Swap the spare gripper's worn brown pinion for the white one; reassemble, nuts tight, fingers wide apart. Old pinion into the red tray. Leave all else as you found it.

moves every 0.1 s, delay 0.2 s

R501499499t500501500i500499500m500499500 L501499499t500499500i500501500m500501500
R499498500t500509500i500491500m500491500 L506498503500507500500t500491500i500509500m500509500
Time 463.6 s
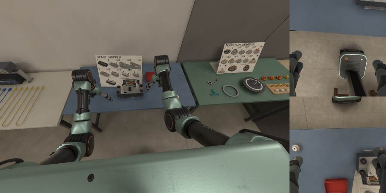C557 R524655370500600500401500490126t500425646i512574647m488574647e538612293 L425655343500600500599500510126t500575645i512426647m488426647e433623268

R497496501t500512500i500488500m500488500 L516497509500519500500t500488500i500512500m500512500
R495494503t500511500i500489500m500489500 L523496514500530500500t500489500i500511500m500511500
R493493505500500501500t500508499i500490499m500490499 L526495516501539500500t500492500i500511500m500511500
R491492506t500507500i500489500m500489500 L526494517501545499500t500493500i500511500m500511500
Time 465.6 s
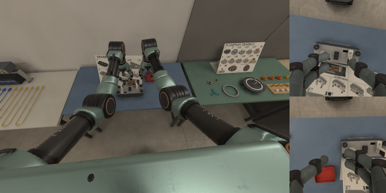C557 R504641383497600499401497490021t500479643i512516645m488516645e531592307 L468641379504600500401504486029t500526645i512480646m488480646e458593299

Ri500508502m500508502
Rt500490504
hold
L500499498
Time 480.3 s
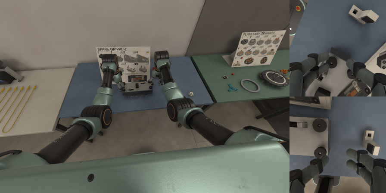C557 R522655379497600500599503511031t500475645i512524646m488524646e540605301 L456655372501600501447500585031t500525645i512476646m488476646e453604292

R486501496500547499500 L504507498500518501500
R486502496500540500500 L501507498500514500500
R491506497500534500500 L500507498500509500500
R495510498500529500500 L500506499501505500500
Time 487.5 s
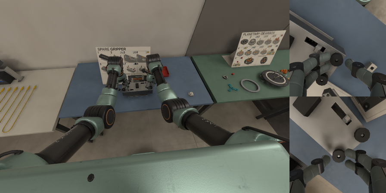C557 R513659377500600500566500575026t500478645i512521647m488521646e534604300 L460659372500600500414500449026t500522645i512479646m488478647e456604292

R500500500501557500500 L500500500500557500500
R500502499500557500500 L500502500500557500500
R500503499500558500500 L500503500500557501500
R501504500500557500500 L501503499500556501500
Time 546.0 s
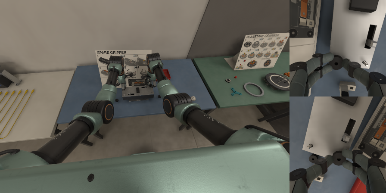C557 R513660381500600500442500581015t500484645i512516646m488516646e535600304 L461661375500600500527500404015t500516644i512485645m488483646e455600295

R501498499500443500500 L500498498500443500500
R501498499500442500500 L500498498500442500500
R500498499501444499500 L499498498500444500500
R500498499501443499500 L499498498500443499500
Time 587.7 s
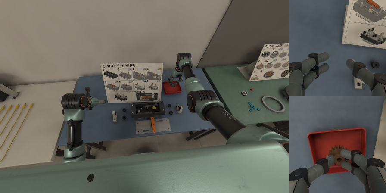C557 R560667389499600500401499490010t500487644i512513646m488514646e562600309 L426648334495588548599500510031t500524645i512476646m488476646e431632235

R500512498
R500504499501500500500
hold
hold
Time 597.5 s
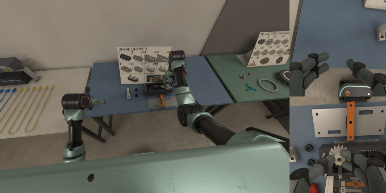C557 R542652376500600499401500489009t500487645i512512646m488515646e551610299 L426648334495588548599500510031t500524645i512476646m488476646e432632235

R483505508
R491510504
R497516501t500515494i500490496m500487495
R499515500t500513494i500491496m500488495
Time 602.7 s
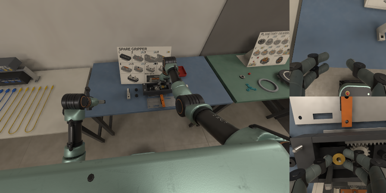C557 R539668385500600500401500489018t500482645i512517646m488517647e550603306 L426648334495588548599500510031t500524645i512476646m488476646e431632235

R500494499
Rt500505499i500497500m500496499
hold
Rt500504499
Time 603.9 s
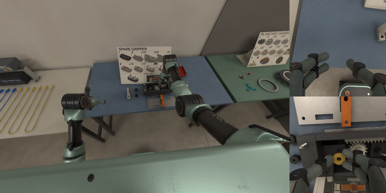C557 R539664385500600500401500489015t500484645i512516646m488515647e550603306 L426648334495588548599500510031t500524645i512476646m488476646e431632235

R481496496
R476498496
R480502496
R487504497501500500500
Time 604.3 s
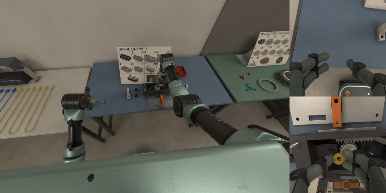C557 R532662384500600500401500489015t500484645i512516646m488515647e547603305 L426648334495588548599500510031t500524645i512476646m488476646e431632235

R495503498
hold
R500499499
R500499499
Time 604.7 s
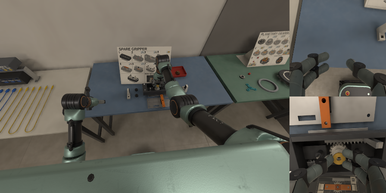C557 R528664383500600501401500489015t500484645i512516646m488515647e544603305 L426648334495588548599500510031t500524645i512476646m488476646e432632235

hold
R501500499
R501502499499500500500
R501502499
R500502499
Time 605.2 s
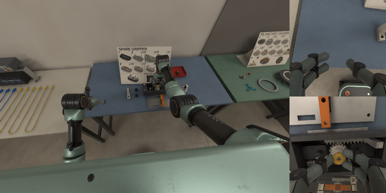C557 R527664384500600501401500489015t500484645i512516646m488515647e544603305 L426648334495588548599500510031t500524645i512476646m488476646e432632235

R500502499
R500501499
hold
hold
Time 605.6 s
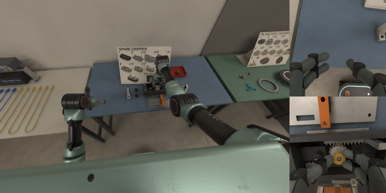C557 R527666384500600500401500489015t500484645i512516646m488515647e544602306 L426648334495588548599500510031t500524645i512476646m488476646e431632235

R501499499t500505498i500495498m500495498
R501500498t500507498i500494498m500494498
R500501498
R500503499t500508497i500494498m500493498
R500503499
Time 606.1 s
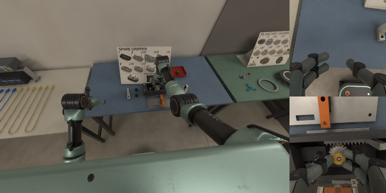C557 R527666383500600500401500489014t500484645i512516646m488515646e544602306 L426648334495588548599500510031t500524645i512476646m488476646e431632235

R501504499
R501504498501500500500
R500503499
hold
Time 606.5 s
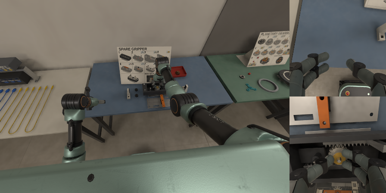C557 R527668384500600500401500489013t500485645i512515646m488515647e544601306 L426648334495588548599500510031t500524645i512476646m488476646e431632235

hold
hold
Rt500504499i500497499m500497499
R501498498t500501500i500499500m500501500
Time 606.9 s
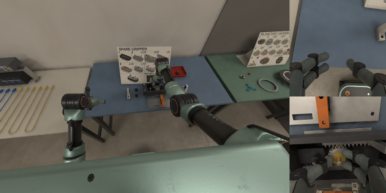C557 R527669384500600501401500489013t500485645i512515646m488515647e544602306 L426648334495588548599500510031t500524645i512476646m488476646e431632235

Rt500499500i500502500m500502500
Rt500497500i500503500m500503500
Rt500496500i500504500m500503500
R500497499t500495500i500505500m500505500
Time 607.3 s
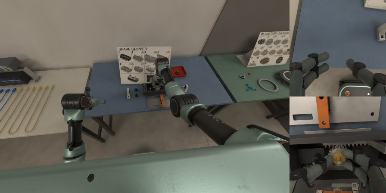C557 R527669384500600501401500489016t500483646i512517646m488517647e544602305 L426648334495588548599500510031t500524645i512476646m488476646e431632235

R500488499i500503500m500504500
R501478498
R502476495
R503481490
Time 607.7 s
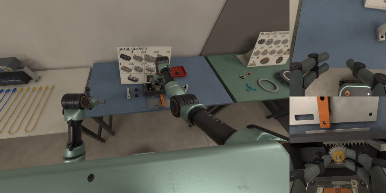C557 R527666384500600501401500489026t500478646i512521646m488521647e544602305 L426648334495588548599500510031t500524645i512476646m488476646e431632235

R507488479
R511495466
R514499457
R515501454
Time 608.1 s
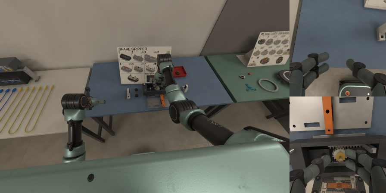C557 R529659377500600501401500489026t500478646i512521646m488522647e544607300 L426648334495588547599500510031t500524645i512476646m488476646e432632235

R513509459
R510517470
R506522482
R503521493
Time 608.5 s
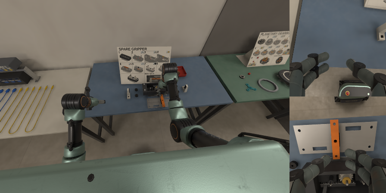C557 R535661360500600501401500489026t500478646i512521646m488522647e545621284 L426648335495588548599500510031t500524645i512476646m488476646e431632235

R501518497
R500512499
R500506499
hold
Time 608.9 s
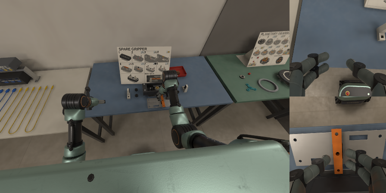C557 R536670357500600500401500489026t500478646i512521646m488522647e546624278 L426648335495588547599500510031t500524645i512476646m488476646e431632235

hold
hold
R501505499
R501510499
R501511499499499500500
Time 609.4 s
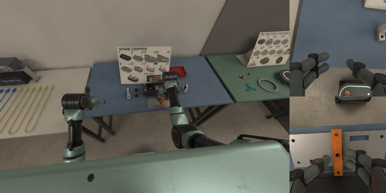C557 R536671357500600500401500489026t500478646i512521646m488522647e547624278 L426648335495588548599500510031t500524645i512476646m488476646e431632235

R500508499
R500504500
hold
hold
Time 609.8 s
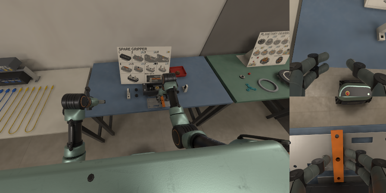C557 R536675357500600499401500488026t500478646i512521646m488522647e547624278 L426648335495588548599500510031t500524645i512476646m488476646e431632235

hold
R501499499501501500500t500505500i500496500m500495500
R501499499501502500500
Rt500505500i500496500m500495500
R500500499t500505500i500496500m500494500
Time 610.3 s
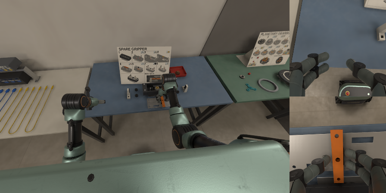C557 R536676357500600500401500489025t500479646i512520646m488521647e547624278 L426648335495588548599500510031t500524645i512476646m488476646e431632235

Rt500501500i500496500
R500497499t500505498i500498499m500496498
R500487499t500514494i500492497m500490496
R500474499500502500500t500522489i500486494m500485493
R500461499500513500500t500523488i500483493m500483492
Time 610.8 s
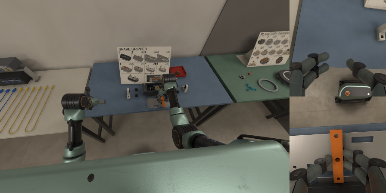C557 R536676357500600500401500490017t500482646i512517647m488516647e547624278 L426648335495588548599500510031t500524645i512476646m488476646e432632235

R500455500500526500500t500522489i500482493m500482492
R498462506500537500500
R496474514499545500500t500521490
R492487526499548500500
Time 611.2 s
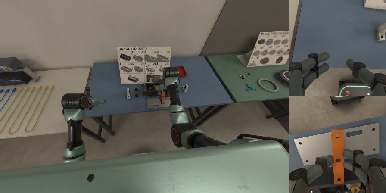C557 R536661357500600501400500509014t500485644i512516646m488516646e546623280 L426648335495588548599500510031t500524645i512476646m488476646e431632235

R488496537500548500500
R485499543500548500500
R485500543501548500500
R488505534501543500500
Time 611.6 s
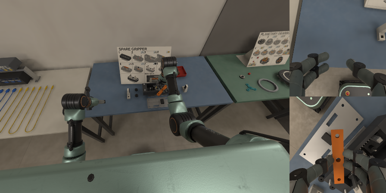C557 R532654368500600499430501571014t500485644i512516646m488516646e544615292 L426648335495588548599500510031t500524645i512476646m488476646e431632235

R493511521501532500500
R497517510501519500500
R500519502
R501512499
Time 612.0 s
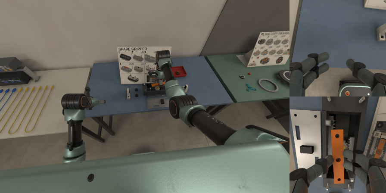C557 R527657382501600499484501599014t500485644i512516646m488516646e543602305 L426648334495588548599500510031t500524645i512476646m488476646e432632235

R501503499501500501500
hold
hold
R500502498501499501500
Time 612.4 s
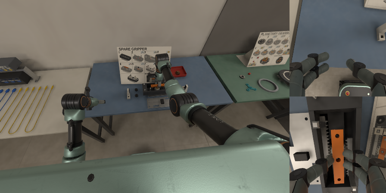C557 R527663384500600499490501599014t500485644i512516646m488516646e543601306 L426648334495588548599500510031t500524645i512476646m488476646e431632235

R500505497502498502500
R500507498
R501506499
R501506499
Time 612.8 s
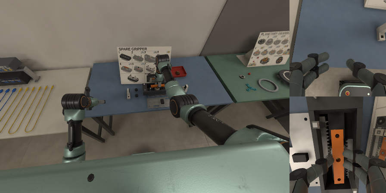C557 R527664383499600501488499599014t500485644i512516646m488516646e544603304 L426648334495588548599500510031t500524645i512476646m488476646e432632235

R500506499
hold
hold
Rt500516494i500486495m500486495
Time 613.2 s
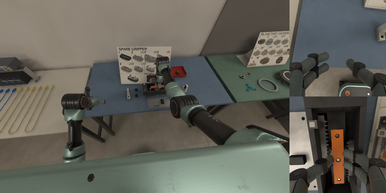C557 R527667383498600501488499599014t500485644i512516646m488516646e544603305 L426648334495588548599500510031t500524645i512476646m488476646e431632235

Rt500505498i500495498m500495498
R500499498t500499500i500501500m500501500
Rt500498499i500502500m500502500
Rt500498499i500503500m500503500
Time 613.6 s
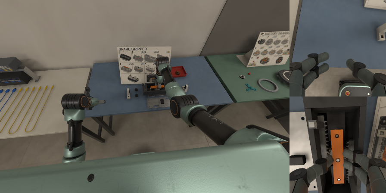C557 R527667384498600501488498599015t500484645i512516646m488516646e544603305 L426648334495588548599500510031t500524645i512476646m488476646e431632235

R501497499500499500500t500497500i500504500m500504500
R501487499t500493501i500506500m500506500
R501478497500496500500
R503479489500483500500
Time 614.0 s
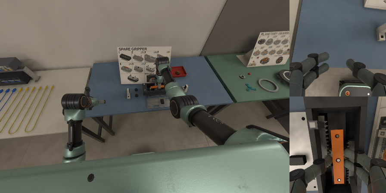C557 R527667383498600501488499599021t500481644i512519646m488519646e544603304 L426648334495588548599500510031t500524645i512476646m488476646e431632235

R507483480500469500500
R511491470500457499500t500499500m500501500
R513497463501450499500t500499500
R513501460500448499500
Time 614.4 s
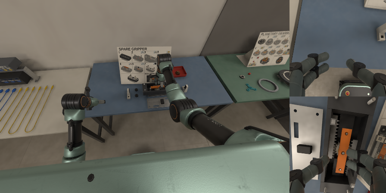C557 R528659379498600501463498593031t500475645i512524646m488524647e544608300 L426648334495588548599500510031t500524645i512476646m488476646e432632235

R513504462500448498500
R511514468500449498500
R509523476499453498500
R506527487499466499500
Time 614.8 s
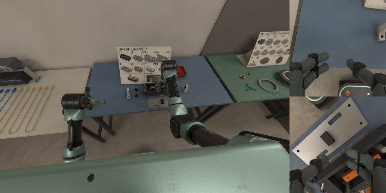C557 R534659363499600501409499542033t500475645i512524646m488524647e545619286 L426648334495588548599500510031t500524645i512476646m488476646e431632235

R502526495500480500500
R500521499500491500500
R500514499
R500506499
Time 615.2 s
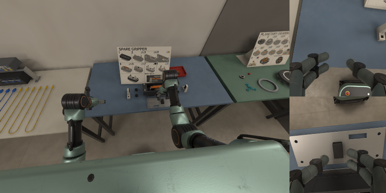C557 R536670357500600501400500492033t500475645i512524646m488524647e547624278 L426648335495588548599500510031t500524645i512476646m488476646e431632235

hold
R500499499
hold
R500500499
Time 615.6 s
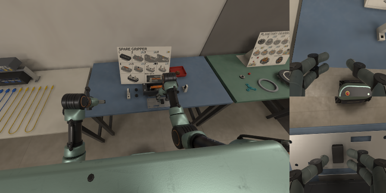C557 R536674357500600501401500489033t500475645i512524646m488524647e547624278 L426648335495588548599500510031t500524645i512476646m488476646e431632235

R500506499500499500500
R501511499
R501512499500499500500
R500509499
R500504500
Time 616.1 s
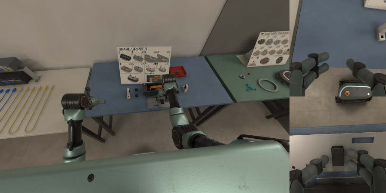C557 R536677357500600500401500488033t500475645i512524646m488524647e547624278 L426648335495588548599500510031t500524645i512476646m488476646e431632235

R501501499
hold
hold
R500499499500501500500t500504500i500496500m500496500
Rt500511500i500489500m500489500
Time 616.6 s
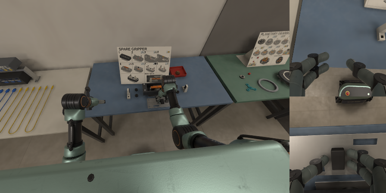C557 R536679357500600500401500488033t500475645i512524646m488524647e547624278 L426648335495588548599500510031t500524645i512476646m488476646e431632235

R500499500500501500500t500508498i500495499m500494499
Rt500502500i500498500m500498500
Rt500507497i500495498m500494498
R500497499t500519492i500485495m500485495
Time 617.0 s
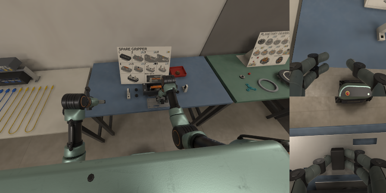C557 R536679357500600500401500489021t500481646i512519647m488519647e547624278 L426648335495588548599500510031t500524645i512476646m488476646e431632235

R500487499t500529485i500477490m500477490
R500475499t500530484i500476490m500476489
R500462499
R500453499t500528485
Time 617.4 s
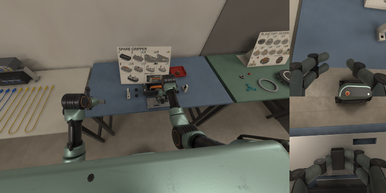C557 R536676357500600500401500489018t500483644i512518646m488518646e547624278 L426648334495588547599500510031t500524645i512476646m488476646e431632235

R500452500
R500458502
R497470509
R494483518
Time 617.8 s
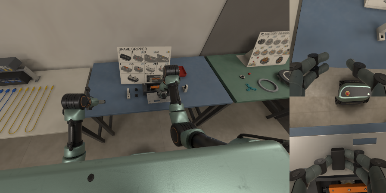C557 R536658357500600500401500489018t500483644i512518646m488518646e545623280 L426648334495588548599500510031t500524645i512476646m488476646e431632235

R490492530
R487497539
R486498541
R486499539
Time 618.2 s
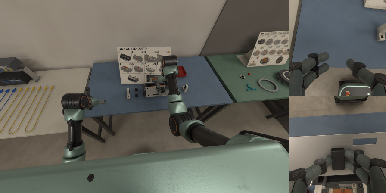C557 R533652367500600500401500489018t500483644i512518646m488518646e544617290 L426648334495588548599500510031t500524645i512476646m488476646e431632235

R490503529
R494505519
R498504508
hold
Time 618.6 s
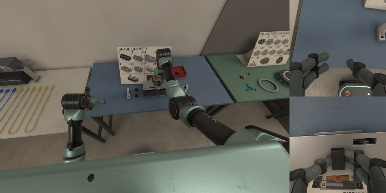C557 R527653382500600499401500489018t500483644i512518646m488518646e543604303 L426648334495588548599500510031t500524645i512476646m488476646e432632235

hold
hold
R500502499
R501506499
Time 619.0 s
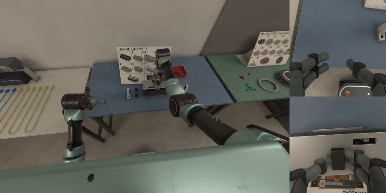C557 R527654383500600500401500489018t500483644i512518646m488518646e543602305 L426648334495588548599500510031t500524645i512476646m488476646e431632235

R501508499500500501500
R501508499
R501507499500499502500
R500507499
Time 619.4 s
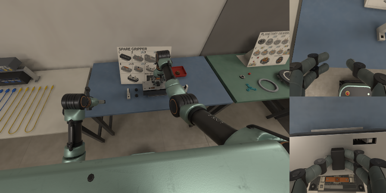C557 R527658383499600500401499489018t500483644i512518646m488518646e543602305 L426648334495588548599500510031t500524645i512476646m488476646e431632235

R500507498
R500506499
R500504499
hold
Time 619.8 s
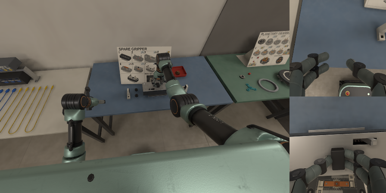C557 R527662383498600500401498489018t500483644i512518646m488518646e544602305 L426648334495588548599500510031t500524645i512476646m488476646e431632235

hold
hold
Rt500515494i500488496m500487496 L505501508497493496500
Rt500499500i500499500m500499500 L511502518494486492500
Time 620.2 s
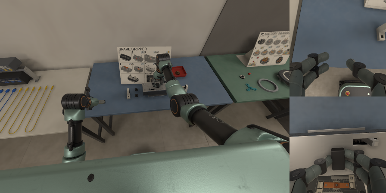C557 R527662384498600500401498489018t500483644i512518646m488518646e544602306 L426648334495588548599500510031t500524645i512476646m488476646e431632235

R501499499t500499500i500501500m500501500 L518503528492479490500
Rt500498500i500503500m500503500 L521504534490474488500
Rt500497500i500504500m500504500 L523504537489471488500
R500498499 L523504537488471490500
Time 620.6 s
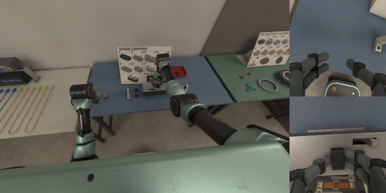C557 R527662384498600500401498489022t500481645i512519646m488519647e544602306 L432650344496593538593490535031t500524645i512476646m488476646e440631247

R500490498t500497500 L524504537488470491500
R501482498500498500500t500498500 L523504537488469492500
R502482498500489500500t500498500i500501500m500501500 L521504534489470494500
R504486498500478500500m500501500 L519503531490471496500
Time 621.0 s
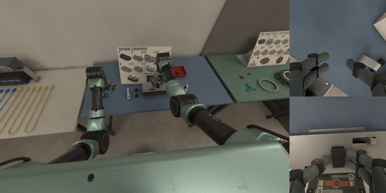C557 R527660383498600500401498488028t500478645i512523647m488522647e544602305 L442652360498598519567487573031t500524645i512476646m488476646e449622271

R507491498500467500500t500498501i500501500m500501500 L515503523491475497500
R511494499501457499500 L511502517493480498500
R513497498501453499500 L506501509496488499500
R514498498501451499500
